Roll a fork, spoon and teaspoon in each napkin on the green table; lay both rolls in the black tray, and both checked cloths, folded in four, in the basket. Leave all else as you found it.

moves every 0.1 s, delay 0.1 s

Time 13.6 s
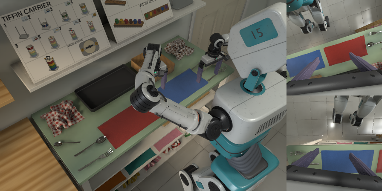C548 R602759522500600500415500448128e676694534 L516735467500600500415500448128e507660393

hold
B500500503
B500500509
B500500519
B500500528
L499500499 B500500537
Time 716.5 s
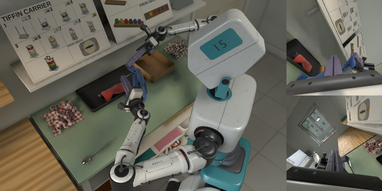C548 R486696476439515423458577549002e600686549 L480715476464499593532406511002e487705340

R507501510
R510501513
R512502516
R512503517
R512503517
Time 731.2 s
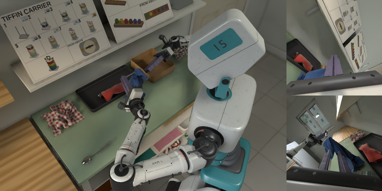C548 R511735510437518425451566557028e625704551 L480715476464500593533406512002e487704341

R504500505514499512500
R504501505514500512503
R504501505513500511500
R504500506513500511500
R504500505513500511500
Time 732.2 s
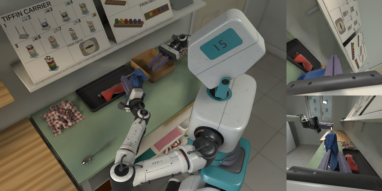C548 R515735516428525436435506576031e637706549 L480715476465500593533406512002e487704341

R501500501503500503500
hold
hold
hold
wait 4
R497499500499498500500
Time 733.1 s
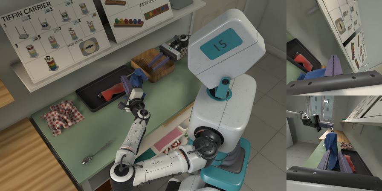C548 R516735516427525437435500576034e639706548 L480715476465500593533406512002e487704341

R494498500498495501500
R489497500497492503500
R485495500496489504500e465493508 Le501500500
R482493499495487504500e455494508
R481492499495487505500e453496505
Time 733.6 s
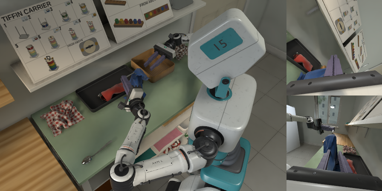C548 R510733516436518426425501566034e628705551 L480715476464500593533406512002e487704341

R482494496496489504500e458501503
R485495494497491503500e466503500
R488499491498495502500e477502499
R490500489499498501500
R491500487
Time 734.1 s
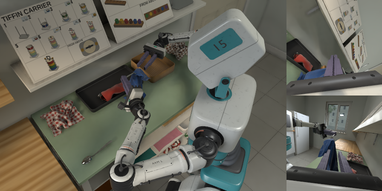C548 R502731513448510415414500552034e607704552 L480715476464500593532406512002e487704341

R491501486
R491502486
R492502486
R492502486
R492502486
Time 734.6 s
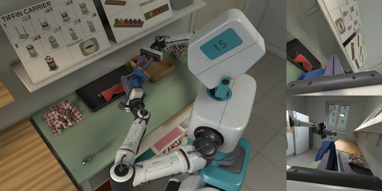C548 R497732505449510415414500552034e604705552 L480715476464500593533406512002e487704341

R492502486
R492501486
R492501487
R493502489500500500497e493498498
R495501492e495498499
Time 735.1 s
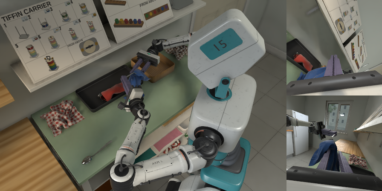C548 R493733498449510415414500552034e600706551 L480715476464500593533406512002e487704341

R497500494e497498499
hold
hold
hold
hold
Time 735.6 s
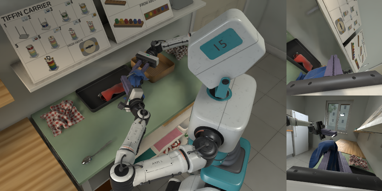C548 R492733496449510415414500552031e598705551 L480715476464500593533406512002e487704341

hold
hold
hold
hold
hold
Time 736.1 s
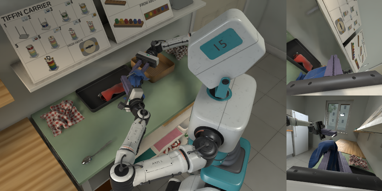C548 R492733496449510415414500552031e598705551 L480715476464500593533406512002e487704341

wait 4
R499500500500500500490
R499500500500500500490
R500500500500500500490
R501500500500500500492
hold
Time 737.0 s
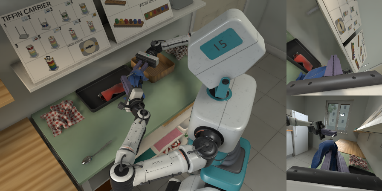C548 R491733496449510415414500552021e598705551 L480715476464500593533406512002e487704341

hold
hold
hold
R499500500500500500493
R499500500500500500493
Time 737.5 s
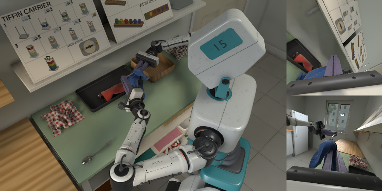C548 R492733496449510415414500552014e598705551 L480715476464500593533406512002e487704341

R500500499500500500495
hold
hold
hold
hold
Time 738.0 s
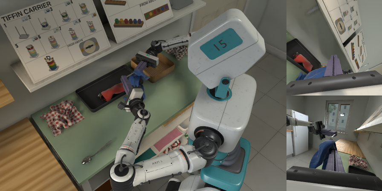C548 R491733496449510415414500552002e598705551 L480715476464500593533406512002e487704341

hold
hold
hold
hold
hold
hold
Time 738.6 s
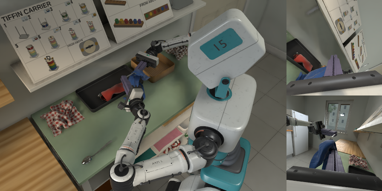C548 R491733496449510415414500552002e598705551 L480715476464500593533406512002e487704341

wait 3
R502500502
R505499504
R508498506
R510497507
R511497508
R511498508
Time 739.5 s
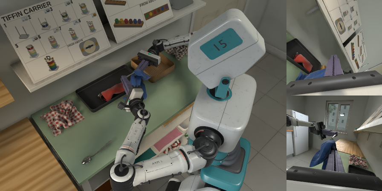C548 R495732498448510415415500552002e601705552 L480715476465500594533406512002e487704341

R510498507
R510498507
R509499506
R507500506
R506500506
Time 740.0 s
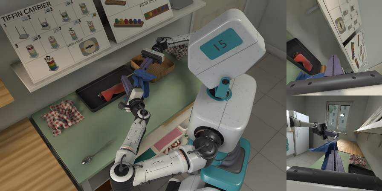C548 R500731502448510415414500552002e607704552 L481715477465500594532406512002e487704341

R506501507
R507501507
R507502507
R505502507
R504502506
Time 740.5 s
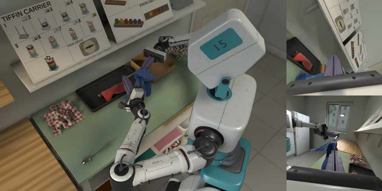C548 R503731504449510415414500552002e609705552 L482716477467500594532406512002e487704341

hold
hold
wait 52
R503503505
R503503506
R504503506
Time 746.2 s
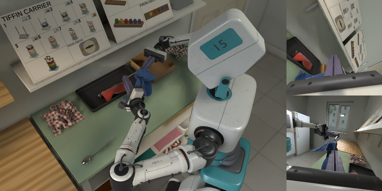C548 R503731504449510415414500551002e610705552 L482716477467501594532406512002e487704341

R504503507
R505504508
R505504508
R505504508
hold
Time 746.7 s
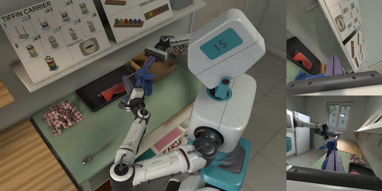C548 R504731505449510415414500552002e611705552 L482716477467501594532406512002e487704341

hold
hold
hold
hold
hold
